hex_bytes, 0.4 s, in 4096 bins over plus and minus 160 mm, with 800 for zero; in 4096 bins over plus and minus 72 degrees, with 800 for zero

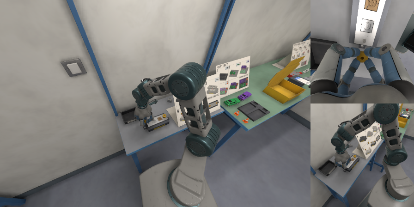R -74 668 447, 0 100 0, -16 0 -99, 21, tips 0 -20 156, 20 0 157, 0 20 157, -20 0 156. Base. Camera 761, 0 74 67, 100 0 0

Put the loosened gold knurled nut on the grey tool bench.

6169897FD7F6804D69F5D800800800800800800800800800800800800800800800
